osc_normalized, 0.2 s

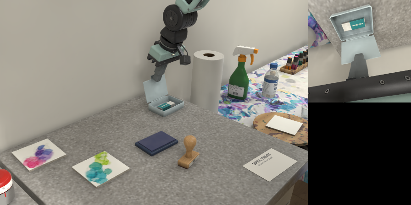R 826 -85 99, 36 0 -93, 0 100 0, 0. Camera 130 665 515, 61 -65 -44, -72 -69 2

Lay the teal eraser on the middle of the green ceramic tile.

[0.052, 0.000, -0.019, -0.001, 0.045, 0.000, 0.99]
